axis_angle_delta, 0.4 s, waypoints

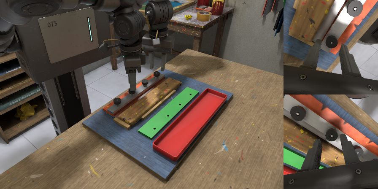R 406 60 89, 0 0 -100, -84 54 0, 36. L 383 208 89, 0 0 -100, -89 -45 0, 36. Camera 904 -339 507, -60 54 -59, 67 74 -2

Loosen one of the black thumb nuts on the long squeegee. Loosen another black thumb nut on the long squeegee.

right position: -0.2 0.0 -2.8; rotation: 0.03 0.18 0.98 0.1
left position: 0.0 0.0 -2.9; rotation: -0.07 0.00 -1.00 0.2
